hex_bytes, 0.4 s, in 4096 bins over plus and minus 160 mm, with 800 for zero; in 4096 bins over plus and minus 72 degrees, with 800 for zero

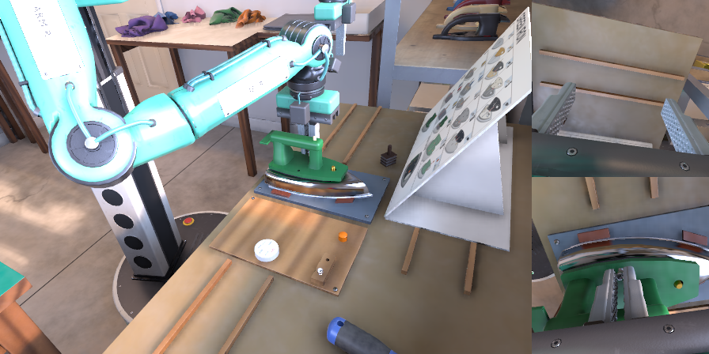R 48 380 616, 0 100 1, 87 0 -49, 8. L 128 267 828, -1 100 0, 48 0 88, 91. Base. Camera 1254, -6 58 81, 99 11 0

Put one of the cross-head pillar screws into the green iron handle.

807800832800800800FF68008008008008008002BD800800800
